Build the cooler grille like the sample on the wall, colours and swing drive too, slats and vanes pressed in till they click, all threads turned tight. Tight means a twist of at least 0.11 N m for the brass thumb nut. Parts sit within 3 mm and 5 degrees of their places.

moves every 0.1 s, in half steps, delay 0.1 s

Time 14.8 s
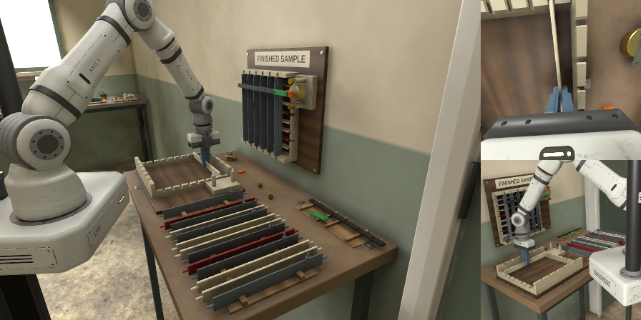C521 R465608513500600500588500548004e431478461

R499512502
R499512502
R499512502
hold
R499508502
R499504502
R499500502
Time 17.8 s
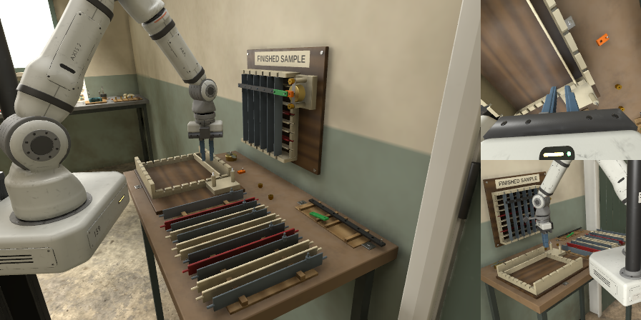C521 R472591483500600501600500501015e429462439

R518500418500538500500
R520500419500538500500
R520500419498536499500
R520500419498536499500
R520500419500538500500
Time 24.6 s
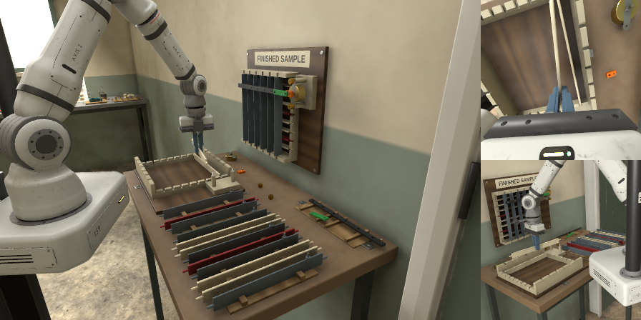C521 R461589501500600500593500536004e424464447

R489546535500484500500
R493554519501494498500
R498544508
R499528502
R500514500
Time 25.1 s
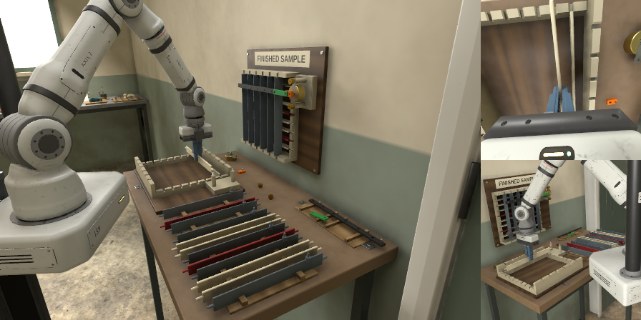C521 R459600510500600501588500548004e426471456

R500508500
R500502500
hold
hold
hold
R500506500
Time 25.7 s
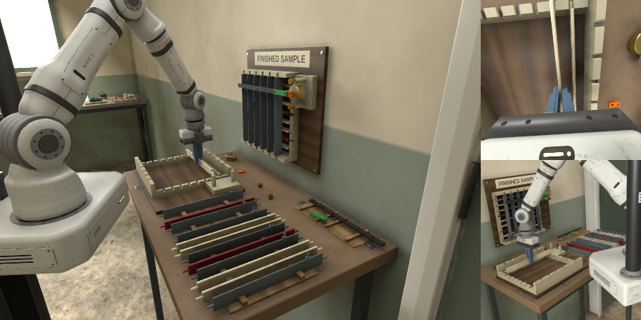C521 R459602510500600501588500548004e427472457

R501512498
R501516498
R500516500
R500516500
R500516500
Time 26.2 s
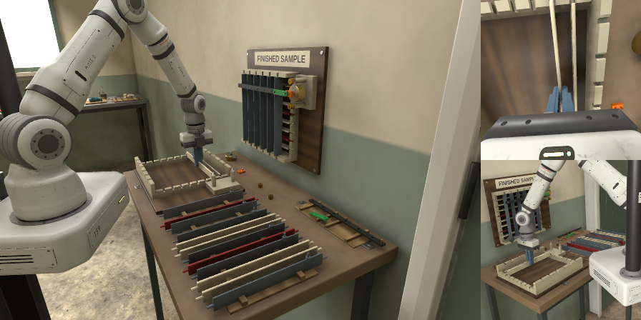C521 R459606510500600501588500548004e428474459

R500516500
R500514500
R500510500
R500512500
hold
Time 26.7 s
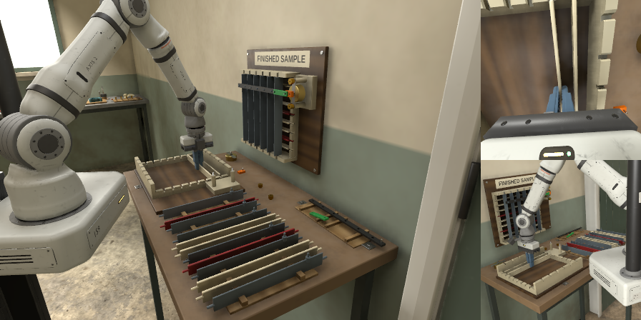C521 R459608510500600501588500548004e429475460

hold
R500508500
R500504500
R500500500
R500498500
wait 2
R500498500499500502511
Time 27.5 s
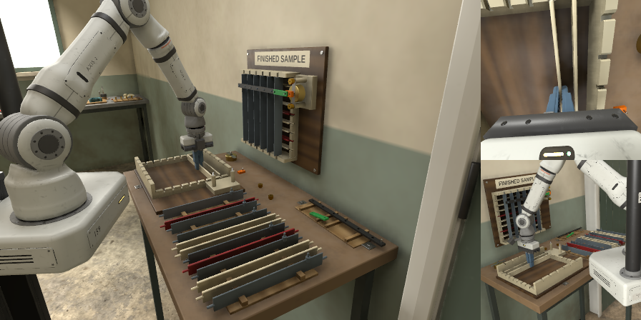C521 R459608510500600501588500548004e429475460

hold
hold
hold
R500492500
R500480500
